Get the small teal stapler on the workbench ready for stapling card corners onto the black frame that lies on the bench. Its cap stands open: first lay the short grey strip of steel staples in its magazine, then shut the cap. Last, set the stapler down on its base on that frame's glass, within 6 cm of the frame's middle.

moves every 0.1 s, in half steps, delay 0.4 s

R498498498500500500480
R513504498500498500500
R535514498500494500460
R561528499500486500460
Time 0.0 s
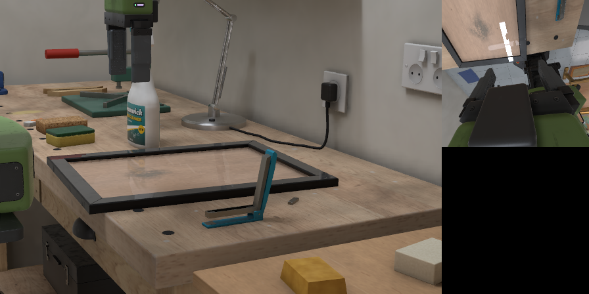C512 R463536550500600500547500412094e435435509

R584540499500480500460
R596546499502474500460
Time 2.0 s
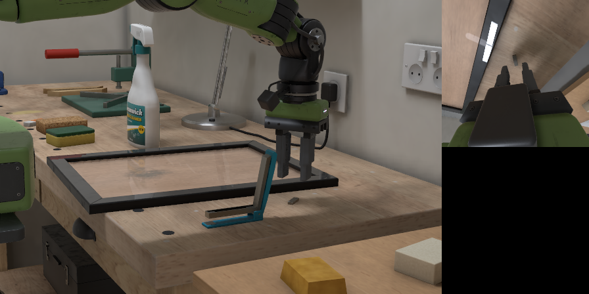C512 R532578552500600500590500456030e480496519

R497494495
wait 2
R498498498
hold
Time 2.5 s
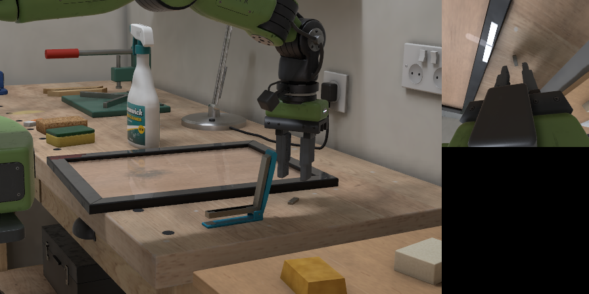C512 R532578552500600500590500456030e480496519

R498512498500498500500
R498534500
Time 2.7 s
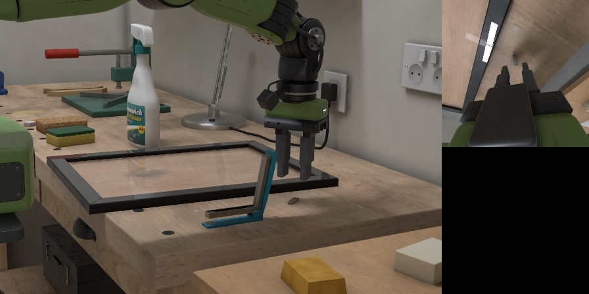C512 R532577551500600500590500456030e480495519

R498546500500498500500
R500544500500498500500
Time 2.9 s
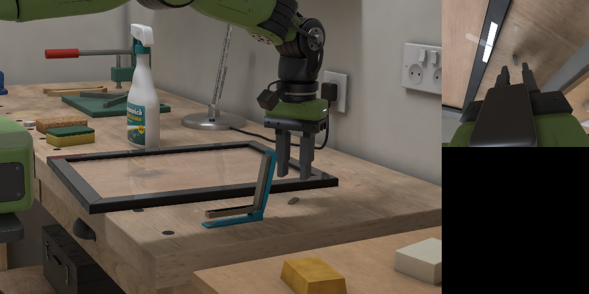C512 R532577551500600500590500456030e480495519

R500532498
R499520496
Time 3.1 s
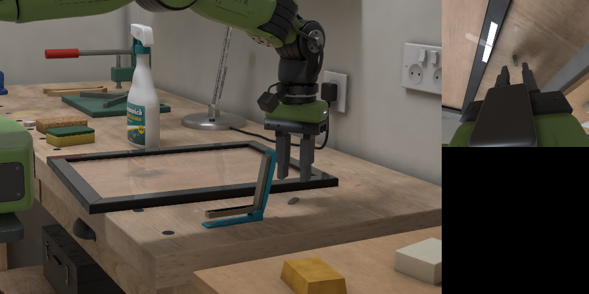C512 R532581552500600500590500457030e480498519

R498508498
hold
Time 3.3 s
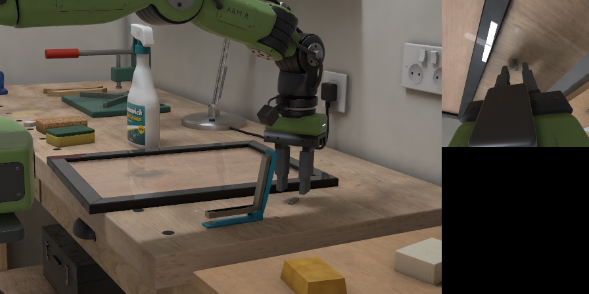C512 R532586552500600500590500457030e481503520

hold
R496496497
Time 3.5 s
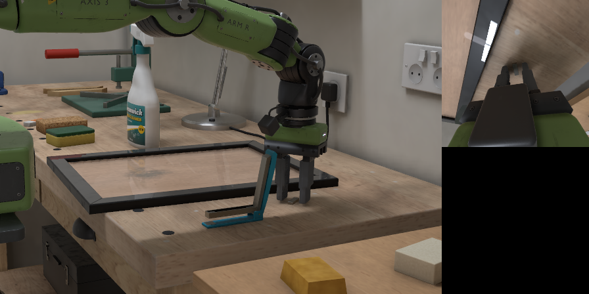C512 R532589552500600500590500457030e481506519

R496494497
R498492498500500500478
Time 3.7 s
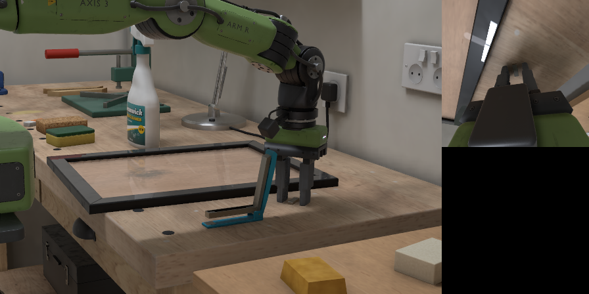C512 R532589552500600500590500457030e481506519

hold
hold
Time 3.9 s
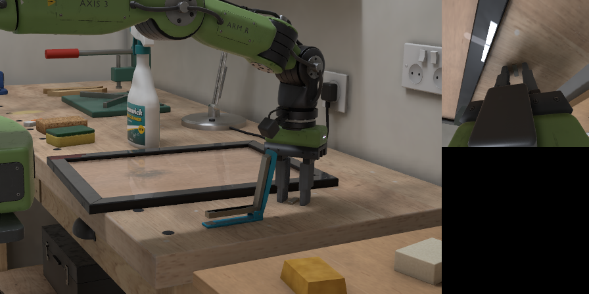C512 R532589552500600500590500457030e481506519

hold
hold
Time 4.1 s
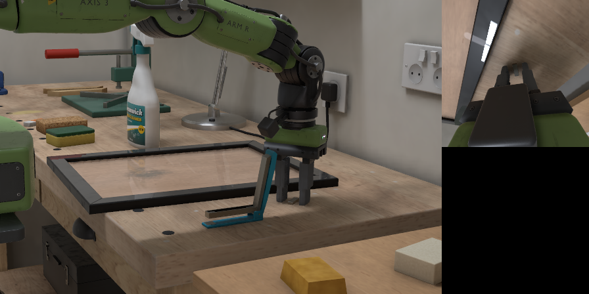C512 R532588552500600500590500457030e481506520

hold
R496498497502500500497
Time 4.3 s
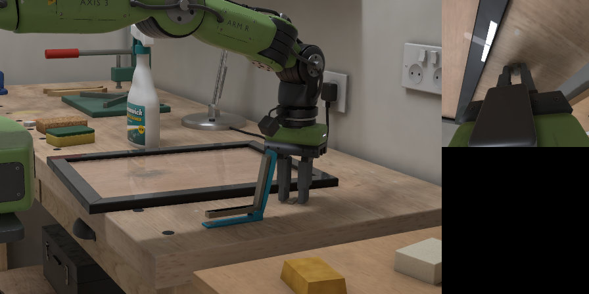C512 R532588552500600500590500457010e481506519

hold
hold
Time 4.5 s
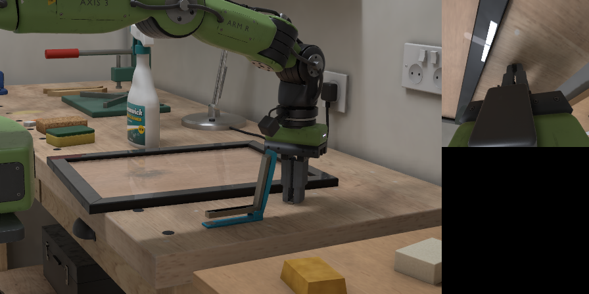C512 R532588552500600500590500457009e481506519

hold
hold
R495474495
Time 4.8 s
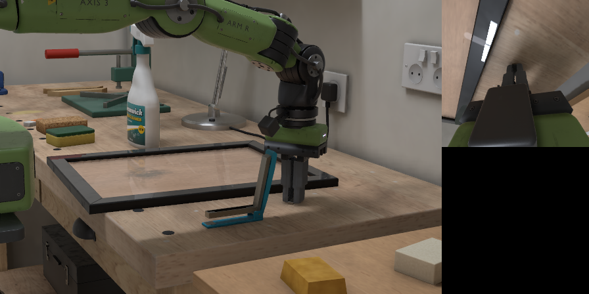C512 R532588552500600500590500457008e481505519

R489452492500502498500
R468438484500514498500
R442442473500528500500
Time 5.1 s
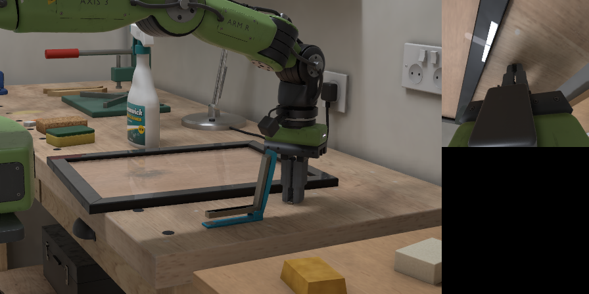C512 R532588552500600500590501457008e481505519

R423454464500544502500
R412470458500556502500
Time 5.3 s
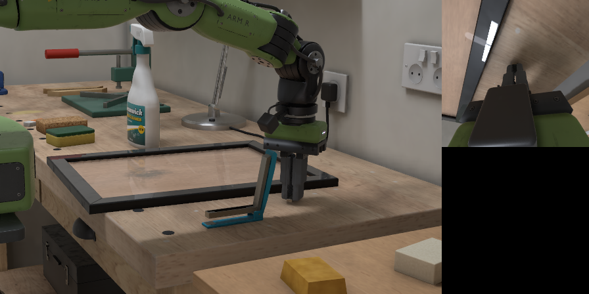C512 R532584551500600500590500457008e480499520

R412480449500562502500e463416489
R418484438500560502500
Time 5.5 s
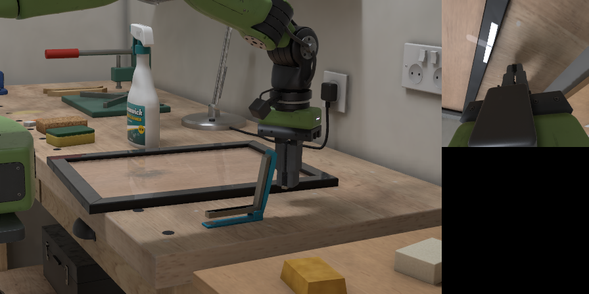C512 R526578549501600501586500449008e477486520

R440490426500544502500
R464494416500526502500
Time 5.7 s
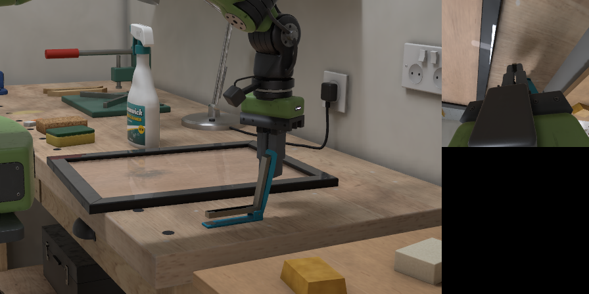C512 R517575545500600501574500433008e473474519

R490498423498512502500
R503500442
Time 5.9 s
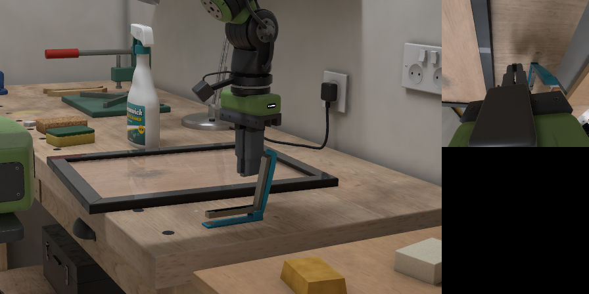C512 R509573539501600501558500418008e469466517

R504500468
hold
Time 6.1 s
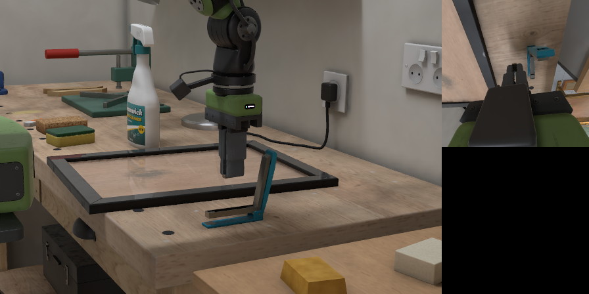C512 R505573531500600501549500413008e469462513

R498498498500500500500
hold
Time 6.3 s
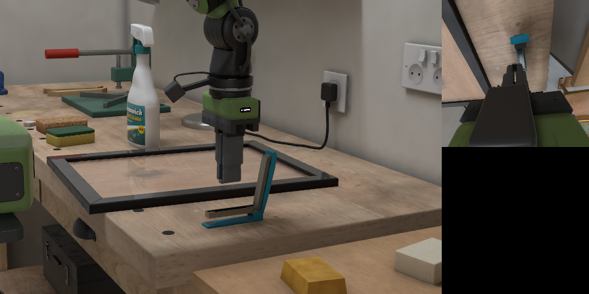C512 R505573525500600500547500412008e469461511

R498500498
R501514496
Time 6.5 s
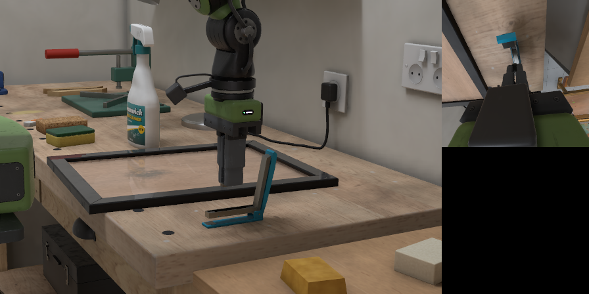C512 R505573523500600500547500412008e470461510

R501532494
R501538494
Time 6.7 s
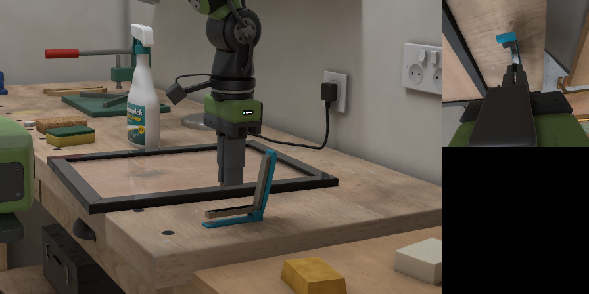C512 R505573523500600500547500412008e470461510

R499534494
R499524494
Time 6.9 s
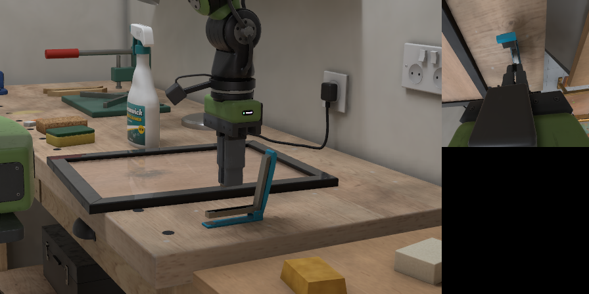C512 R505574523500600500547500412008e470462510

R499514496
hold
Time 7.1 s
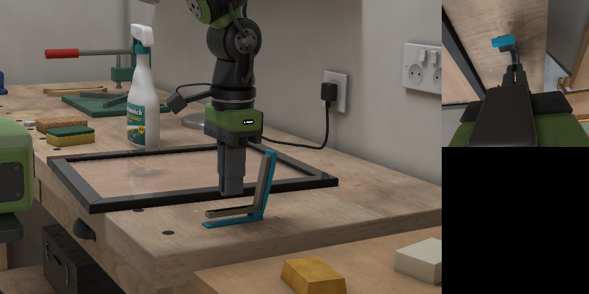C512 R505579523500600500547500412008e472465511

R498500500
R498500500500502500500
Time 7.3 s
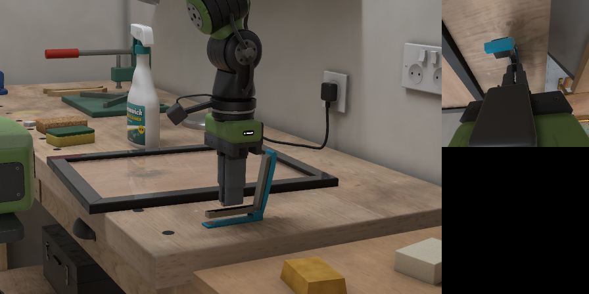C512 R505582522500600500547500412008e473467511

R498500502
R497500504
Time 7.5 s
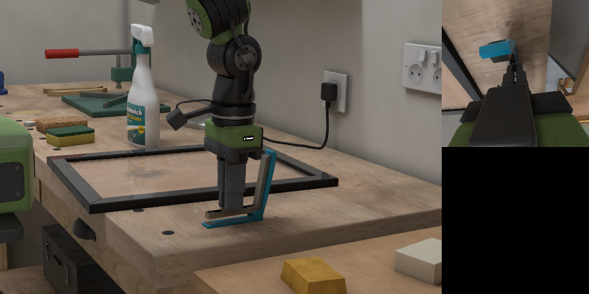C512 R505582522500600500547500412008e474467511

R495500503
R496500501
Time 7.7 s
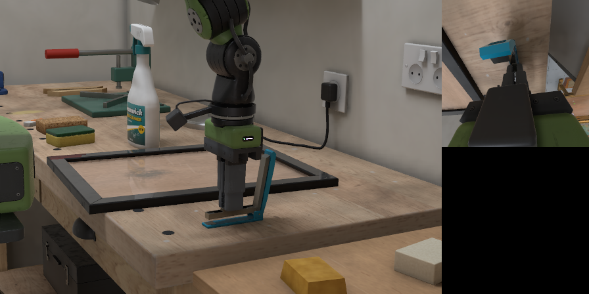C512 R505582522500600500547500412008e474467512

hold
hold
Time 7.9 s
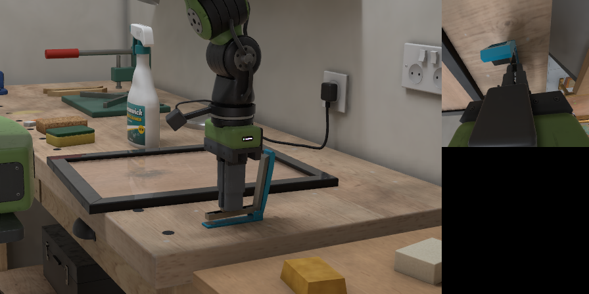C512 R505582523500600500546500411008e474468512

hold
R500498498502500500531
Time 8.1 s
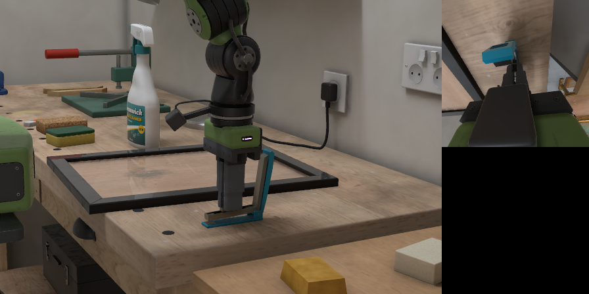C512 R505583523500600500546500411008e473468512

hold
hold
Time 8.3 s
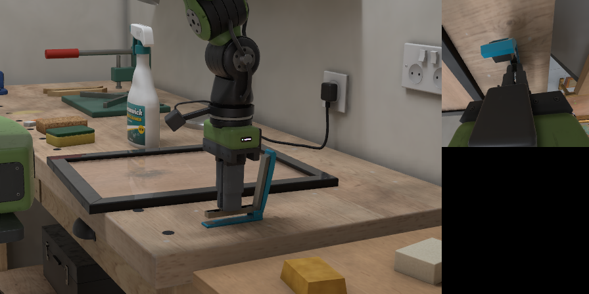C512 R505583523500600500546500411008e473468512

hold
hold
hold
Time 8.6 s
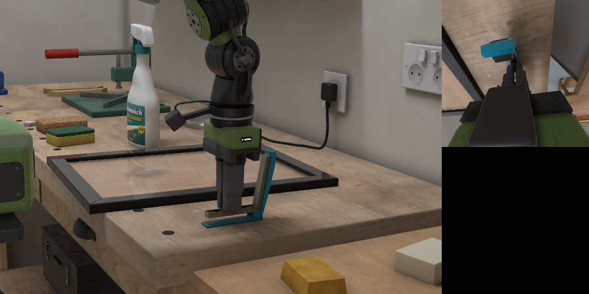C512 R505583523500600500546500411008e474468512

R500488500
R502470500498500502500
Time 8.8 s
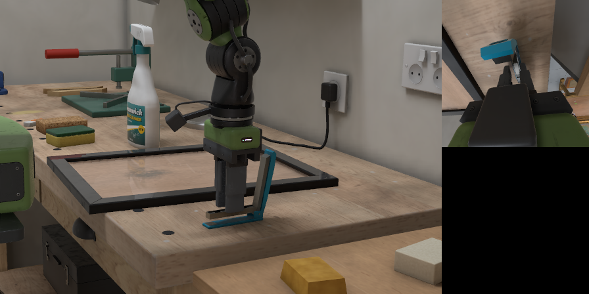C512 R505583523500600500546501411036e474468512

R511452504497500506500
R528442513494500513500
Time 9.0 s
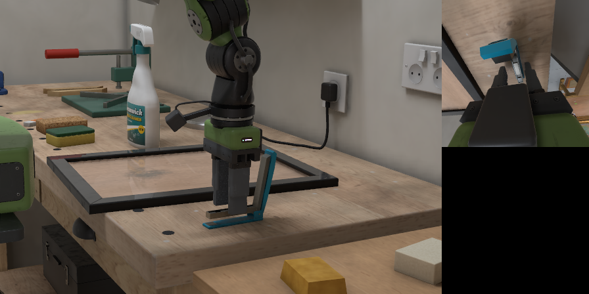C512 R505583523500600500546501411039e474468512

R543442520491500519500
R554450526488500520500
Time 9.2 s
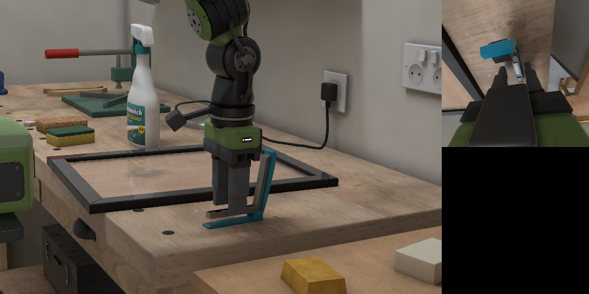C512 R505581523500600500546500411039e473466512

R553464524491500519500
R543478520494500513500
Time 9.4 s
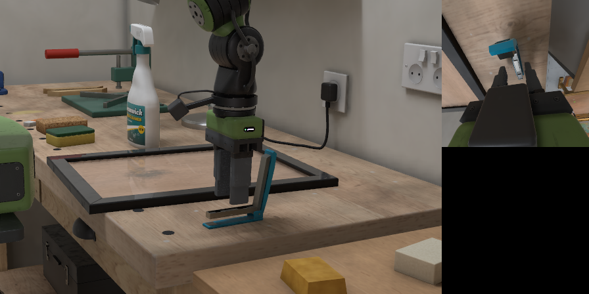C512 R507576524497600499546500411039e472465511

R528488511497500508500
R511496504
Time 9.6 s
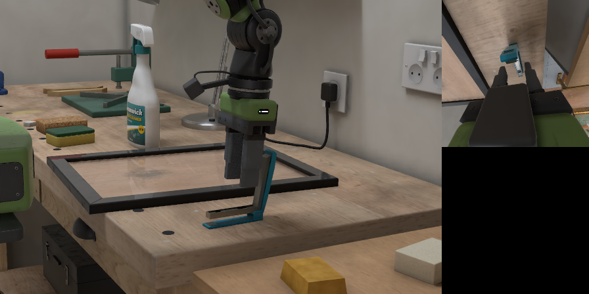C512 R512570527490599495546500411039e475469511

hold
hold
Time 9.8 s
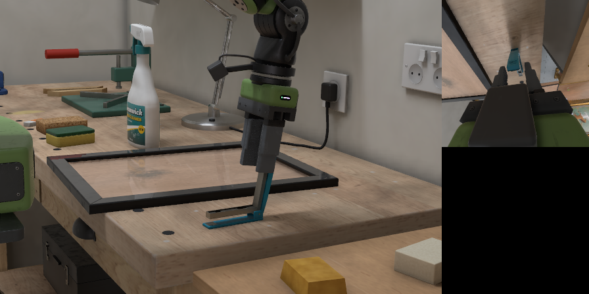C512 R518567530484598492546500411039e478475511

hold
R500498498500500500478
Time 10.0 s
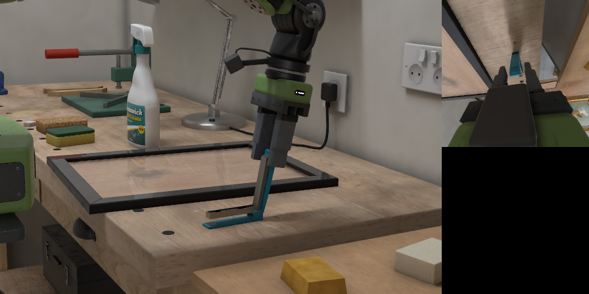C512 R520566531481598490546500411039e479478511

hold
R498496498
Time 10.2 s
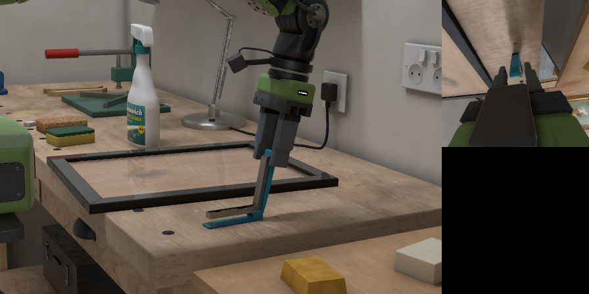C512 R520566531481598490546500411039e479478511

hold
hold
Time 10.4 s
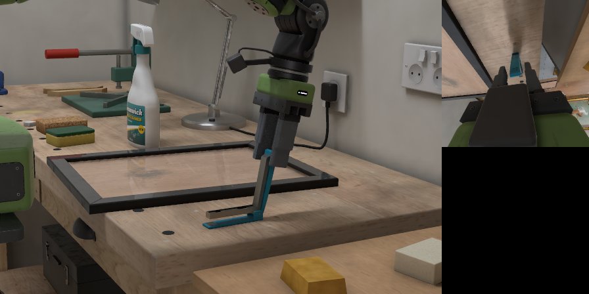C512 R520566531481598490546500411039e479478511

R498498498500500500494
hold
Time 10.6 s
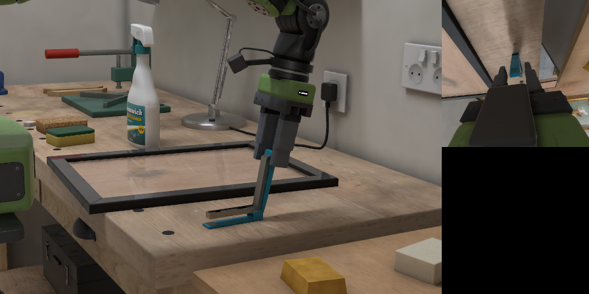C512 R520566531481598490546500411026e479478511

hold
R496498497503498494500
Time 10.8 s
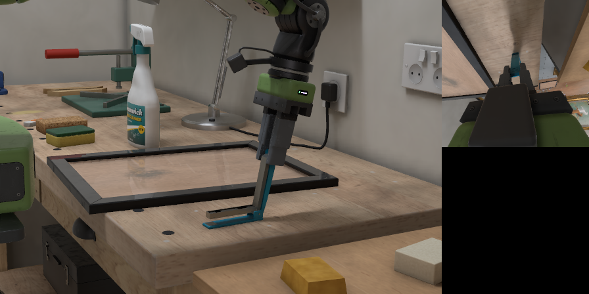C512 R520566531481598490546500411020e479478511

R489496492509492483500
R480494488516490470500
R473494483521494461500
R469496480526500458500
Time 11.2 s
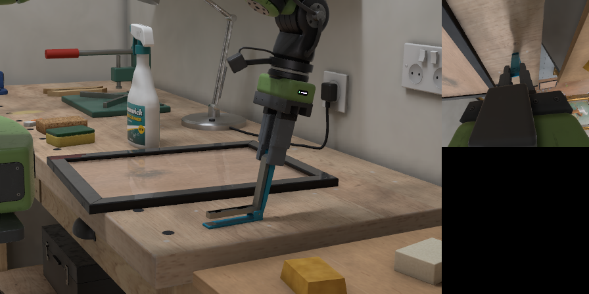C512 R520566531482598490546500411020e479477511

R467500478526500456500
R463506479523500462500
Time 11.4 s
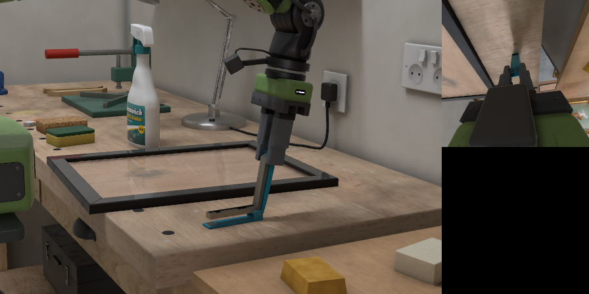C512 R519566530490599494549500413020e474468511

R462510477517500473500
R460518476509500485500
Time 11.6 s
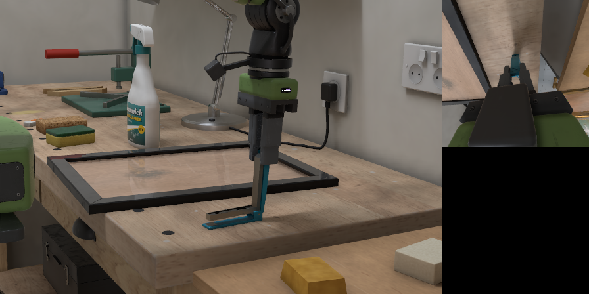C512 R516565529505600503551500414020e469459509

R458528474
R458540474
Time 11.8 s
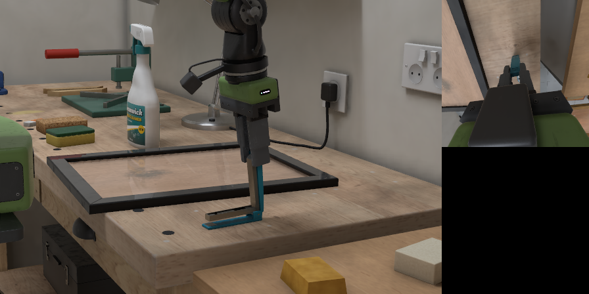C512 R513565527521597512551500414020e465454507

R462548477
R469554480
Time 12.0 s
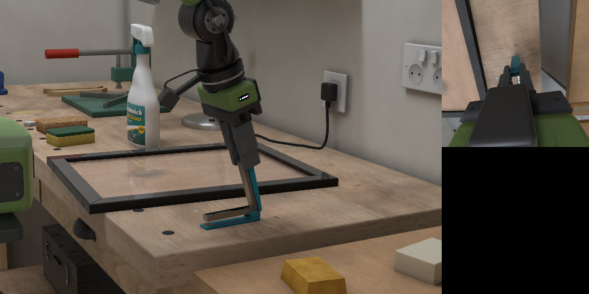C512 R509566525531593518551500414020e464452506

R476552486497500508500
R482548489
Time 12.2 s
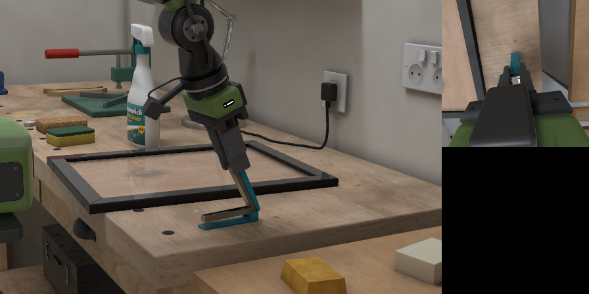C512 R505568522533593519551500414020e465453506

R489538492
R493526495
